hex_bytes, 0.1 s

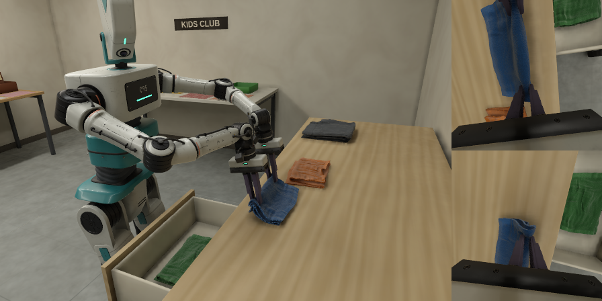R 92 580 989, 19 98 -9, -89 21 41, 14. L 174 580 1159, 19 98 -9, -89 21 41, 14. Base. Camera 1436, -1 36 93, 100 3 0

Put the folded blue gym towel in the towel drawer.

7FF7FE7C37E78167F8ECD7F58027C6800800800ED5800800800
